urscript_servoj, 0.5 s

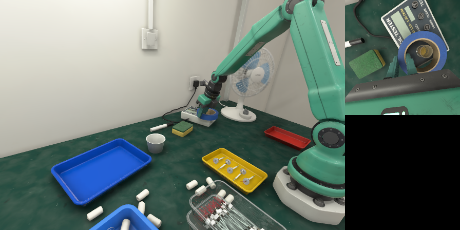R joints 8 27 112 22 172, 496 -71 66, 33 -5 -94, -1 -100 5, 19. Camera -23 566 409, 70 -59 -41, -63 -78 6
servoj([0.1424, 0.4734, 1.9467, 0.3763, 2.9964])
rq_move(211)

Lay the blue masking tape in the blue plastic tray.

servoj([0.1426, 0.3750, 1.9087, 0.5132, 2.9956])
rq_move(255)
